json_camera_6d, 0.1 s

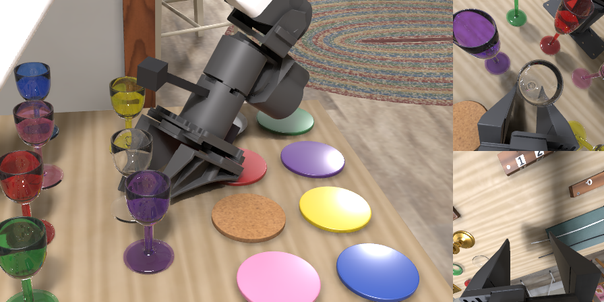R 91 303 95, -10 82 57, 0 -57 82, 75. L -93 43 679, -47 88 2, -72 -40 57, 40. Camera 422, 5 -85 -53
{"right": {"position": [0.091, 0.303, 0.095], "rotation": [-0.995, -0.081, -0.057, -0.001, -0.569, 0.822], "gripper": 0.075}, "left": {"position": [-0.093, 0.043, 0.679], "rotation": [-0.508, -0.256, -0.822, -0.719, -0.399, 0.569], "gripper": 0.040}}

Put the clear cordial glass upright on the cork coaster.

{"right": {"position": [0.091, 0.303, 0.095], "rotation": [-0.995, -0.081, -0.057, -0.001, -0.569, 0.822], "gripper": 0.075}, "left": {"position": [-0.093, 0.043, 0.679], "rotation": [-0.507, -0.257, -0.823, -0.720, -0.400, 0.568], "gripper": 0.024}}
